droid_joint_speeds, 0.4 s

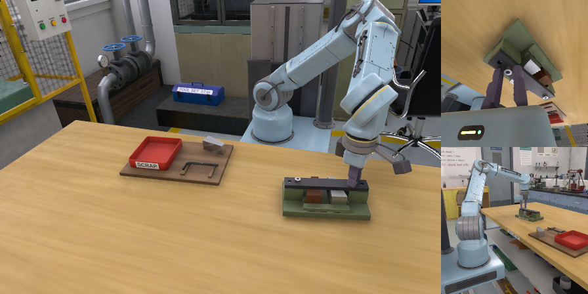R joints -69 46 -65 90 18 85 82, 522 278 80, 0 0 -100, 94 -35 1, 20. Torso joints 364. Camera 1150 225 549, -78 -32 -53, -34 94 -7

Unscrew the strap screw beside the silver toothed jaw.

[-0.11, 0.14, -0.27, 0.04, 0.15, 0.16, 0.76, 1.00, 0.001]
